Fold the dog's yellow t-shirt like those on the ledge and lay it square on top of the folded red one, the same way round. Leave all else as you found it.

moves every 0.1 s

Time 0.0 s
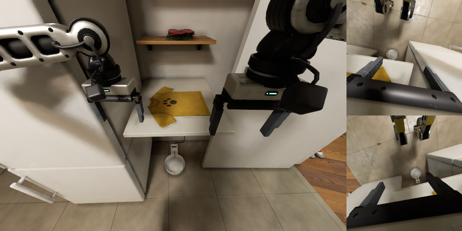C540 R538553295500600500400500503110e607509278 L460564318500600500400500503110e396515286

hold
B495500500
B483500500
B467500500
B454500501
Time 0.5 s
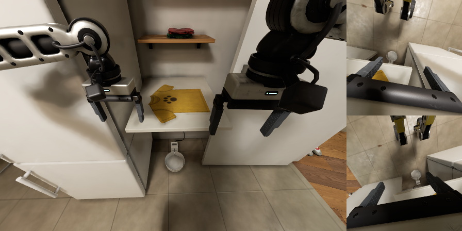C540 R538553295500600500400500503110e607509280 L460564318500600500400500503110e396515288

B448500501
B449500500
B456500500
B469500500
B485500500
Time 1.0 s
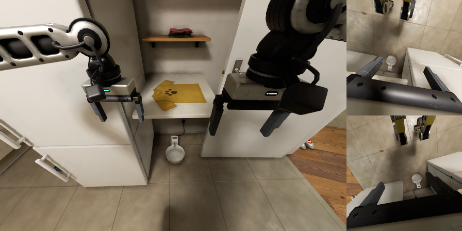C540 R538553295500600500400500503110e607509280 L460563318500600501400500503110e396515287

B497500497
B502500488
B502500476
R501500499 B501500465
L501500500 B500500455
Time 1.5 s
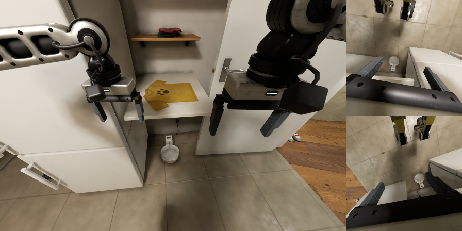C540 R538553295500600500400500503110e606509280 L460564318500600500400500503110e395515284

B499500446
L501500500 B499500438
B500500432
B500500428
R501500500 B500500425
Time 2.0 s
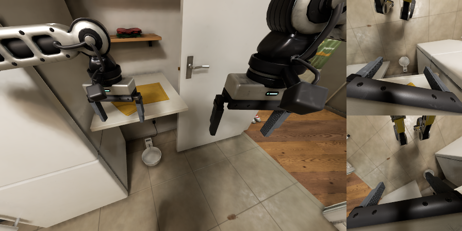C540 R538553295500600500400500503110e606509281 L461564318500600500400500503110e394515283

B500500423
B500500424
B500500426
L500500500 B500500430
B500500435
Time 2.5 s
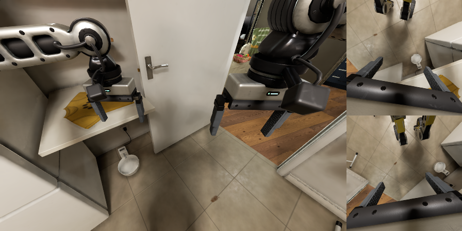C540 R539553295500600500400500503110e606510281 L461564318500600500400500503110e395515283

B500500442
R499500500 B500500450
B500500460
B500500470
L499500500 B500500481
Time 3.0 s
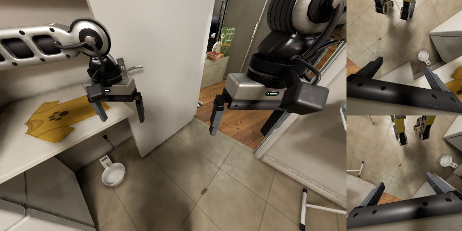C540 R538553295500600500400500503110e607509279 L461564318500600500400500503110e396515285

B500500492
R499500500 L499500499 B504500499
B513500501
B524500500
B535500499
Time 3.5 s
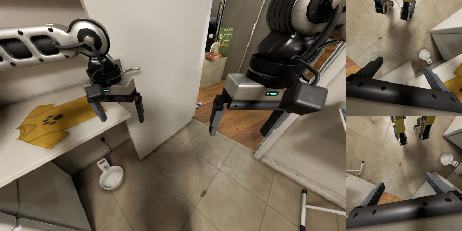C540 R538553295500600500400500503110e607509276 L460564318500600500400500503110e396515284

B543500499
B550500500
R500500501 B556500500
B561500499
B565500499
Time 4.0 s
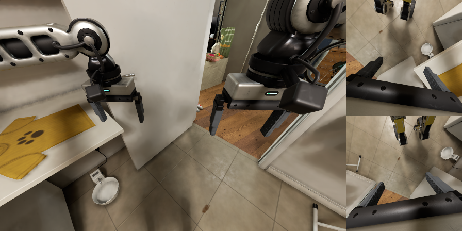C540 R538553295500600500400500503110e607509275 L460564318500600500400500503110e396515282

B566500499
B566500499
B564500499
B560500500
B555500500
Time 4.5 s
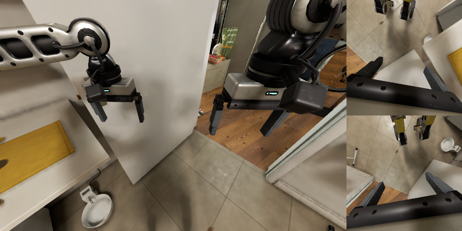C540 R538553295500600500400500503110e607509275 L460564318500600500400500503110e396515282

B549500500
B542500499
B533499499
B523500500
L500499499 B513500500
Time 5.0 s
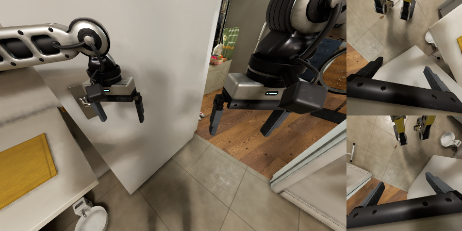C540 R538553295500600500400500503110e607509277 L460564318500600500400500503110e396515285

B504500501
B499500507
B499500517
B500500527
R499500501 B501500535
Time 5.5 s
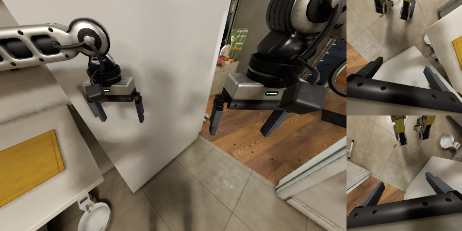C540 R538553295500600500400500503110e608509277 L460564318500600500400500503110e397515287

L499500500 B501500543
R499500500 B500500552
B500500559
L499500499 B500500565
B500500570
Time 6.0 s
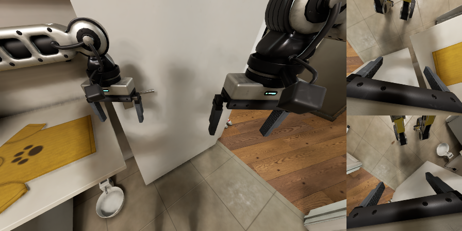C540 R538553295500600500400500503110e609509275 L460564318500600500400500503110e398515288

B500500574
B500500576
B500500578
B500500579
B500500578
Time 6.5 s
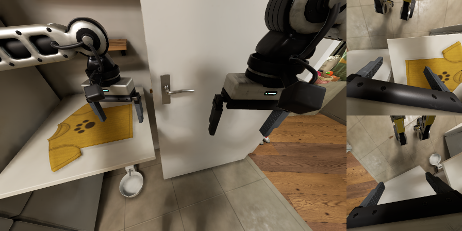C540 R538553295500600500400500503110e609509275 L460564318500600500400500503110e398515288

B500500576
R500500500 B500500573
B500500569
B500500564
B500500558
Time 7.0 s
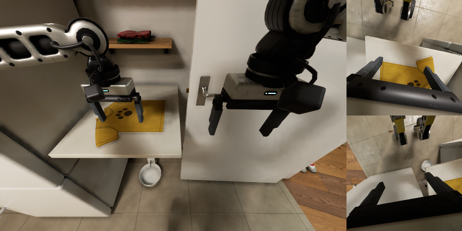C540 R538553295500600500400500503110e608509276 L460564318500600500400500503110e397515288

B500500550
B500500542
L501500500 B500500534
R501500500 B500500525
B500500515
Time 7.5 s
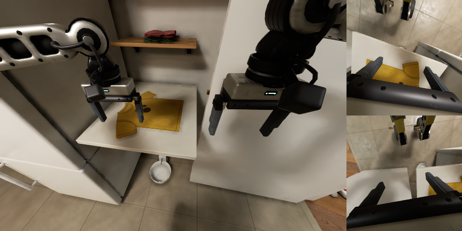C540 R538553295500600500400500503110e608509278 L460564318500600500400500503110e396515286

R501500499 L501500501
hold
hold
hold
hold
R496502507500504500497 L498500505500497500497
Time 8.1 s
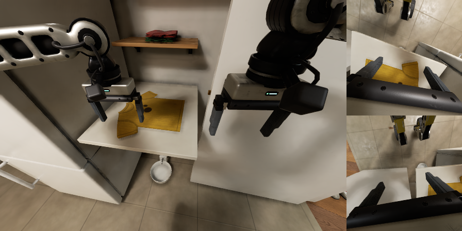C540 R538553295500600500400500503110e607509278 L460564318500600500400500503110e396515286

R493504514500507500493 L496501510500494500493
R491505517500509500500 L495502513500492500500
R490505519500511500495 L495502514500492500495
R488506520500512500500 L494502516500491500500
R488508522500512500495 L493504517500490500495
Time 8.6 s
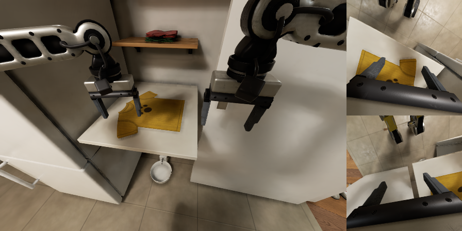C540 R533555304500600500402500521098e601510284 L458564325500600500401500488098e397516287

R487508523500513500500 L493505517500489500500
R487509524501514500494 L493505517500489500494
R487510524501515500500 L492505518500488500500
R487511525500516500494e484499510 L492506519501487500494
R487511524500516500500 L492507519501487500500
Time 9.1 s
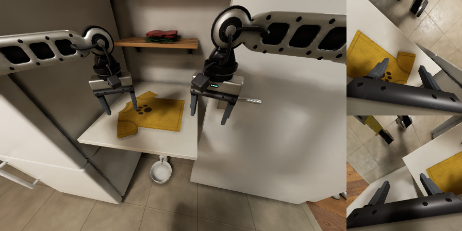C540 R526561318500600499412501547081e592510291 L453567335500600500406500466081e398517288

R486511524501517500494 L492508518500487500494
R486513524501517500500 L491509518500486500500
R487515524500517500493 L491510519500486500493
R488515523500517501500 L491510518500486500500
R488515522501518500494 L491511517500486500494
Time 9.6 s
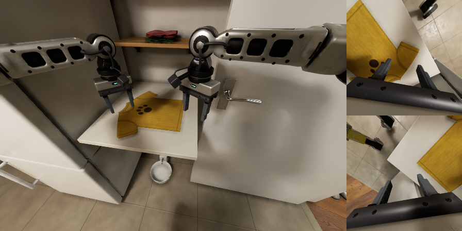C540 R518568331500600499432501573068e582513297 L449572345500600500418500442068e401520291

R488515520501518500500 L491511517501486500500
R489515519501517500496 L491511517501486500496
R490516519500517500500 L491511516500486500500e506500504
R490516518500516501497 L491512515500486500497e506500504
R491517516501515500500 L491513514500486501500e506507505
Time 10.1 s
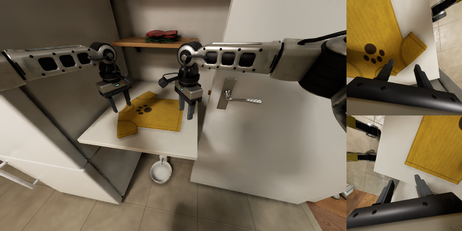C540 R512577342500600499460501592055e571518301 L443579354500600500437500422055e404522294

R492517515501515500500 L491514513500486501500e505508504
R491517514500515500500 L492515512501487500500
R492517513500514500495 L492516512501487500495
R493518512500514500500 L492517511500488500500
R494518511501513500500 L493516510500488500500
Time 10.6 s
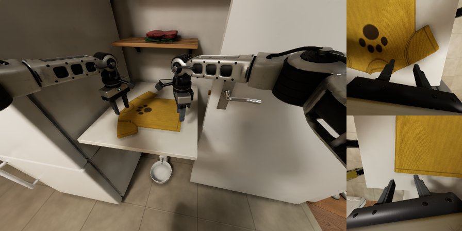C540 R508587349500600499487501599050e562524303 L439588361500600500459500409050e407526296

R495517510501512500500 L493515509500489500500
R495516509500512500496 L493515508500490500496
R495515507500511500500 L494515507500490500500
R496514506500509500500 L495513507500491500500
R497513506500508500500 L495511506501492500500
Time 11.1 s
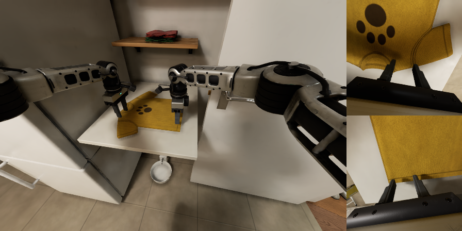C540 R505596354500600499509501600046e556529304 L435596365500600499478499403046e410531298

R497511505501507500500 L496510505501493500500
R498506502501505500500 L497506502500496500500
hold
hold
R500500500 L500501500
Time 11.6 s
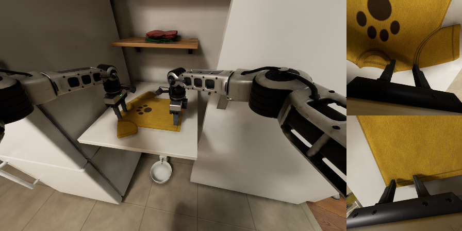C540 R504599355500600500516500599046e554531304 L434598366500600500484500401046e411532299

R500502500 L500503500
R500504500 L501504500
R500505500 L501504500
R500504500 L500504500
R500503500
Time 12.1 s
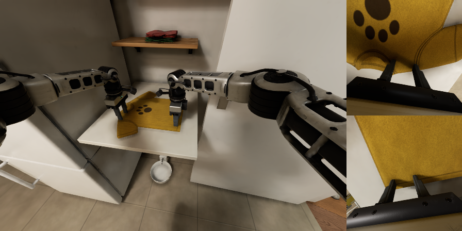C540 R504600355500600500516500599046e554532304 L434601366500600500484500401046e411533299

hold
R500501500 L500501500
R500501500 L500502500
R500502500 L500503500
R500502500500500500494 L500503500500500500494
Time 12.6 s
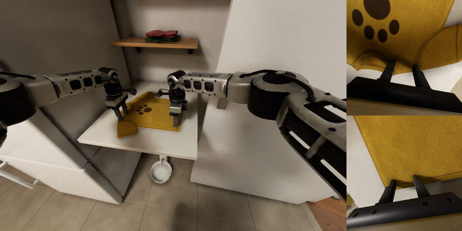C540 R504601355500600500516500599046e554533304 L434601366500600500484500401046e411534299

R500502500 L500503500
R500503500 L500503500
R500503500
R500503500500500500495 L500503500500500500495
hold
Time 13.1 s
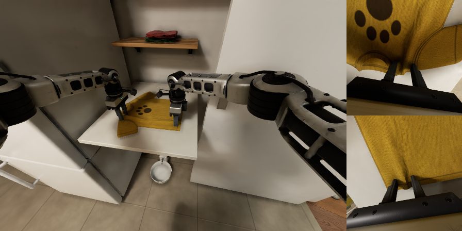C540 R504602355500600500516500599035e553533304 L434602367500600501484501401035e411534299

R500503500499500500495 L499504500500500500495
hold
R500502500
hold
hold
hold
L500503500
hold
L499504500
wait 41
R500502500500500500494 L500503500499500500494
hold
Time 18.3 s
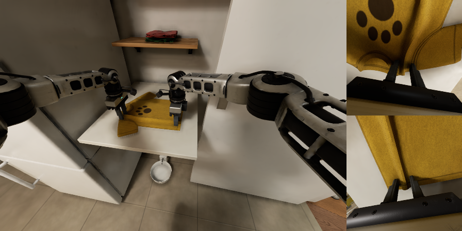C540 R504602355500600500516500599029e553533304 L434602367500600500484500401026e411534299

L499504500
hold
R500502500500500500495 L499504500500500501495
hold
R500503500500500500495 L499504499500500500495
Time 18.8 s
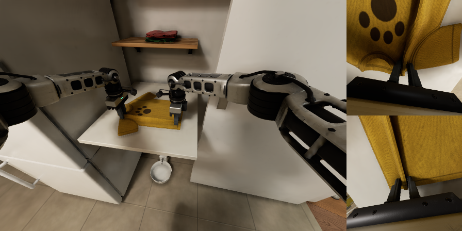C540 R504602355500600500516500599019e553533304 L434602367500600501484500401020e412534299

hold
R500502500500500500494 L499504500499500500494
hold
R501503501499500500497 L500504500500500500497
hold
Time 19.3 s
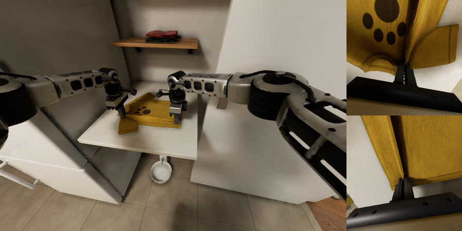C540 R504602355500600500516500599004e554533304 L434602367500600501484501401004e411534299

R500502500
R500503500
hold
L499504499499500500490
R500504500
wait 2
L500505500
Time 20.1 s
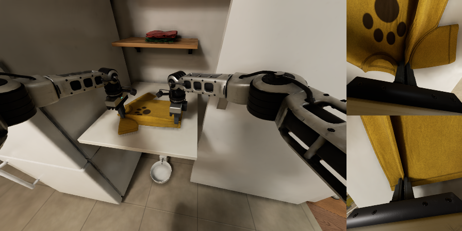C540 R504602355500600500516500599004e553533304 L434602367501600501484501401004e411534299

hold
hold
L499504500
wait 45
R501498499 L500499499
R501491498 L500492497
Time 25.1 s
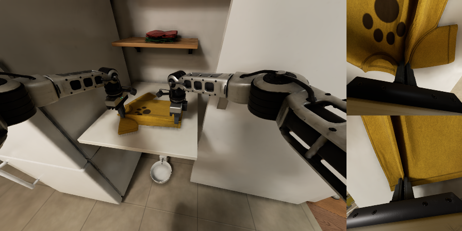C540 R504601355500600500516500599004e554533304 L434601366500600500484500401004e411534299

R501484498 L500484497
R501480497 L500479497
R501478496 L500478496
R500477496 L500477496
R500475496 L501475496500500501500
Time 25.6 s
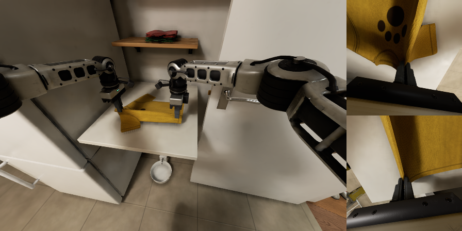C540 R505589353500600500516500599004e557527304 L434589364500600500484500401004e408529297

R501475496 L501474496
R502475496 L500475495
R501476496 L500477496
R500478496 L501478496
R501480497 L501480496499499500500
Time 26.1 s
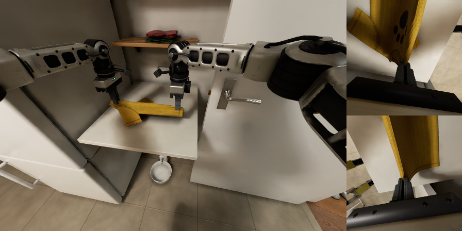C540 R505576351500600500516500599004e559519303 L435576362500600500484500401004e407523296

R501483497 L500482497
R501486498 L500486498
R500492499 L500492499
hold
hold
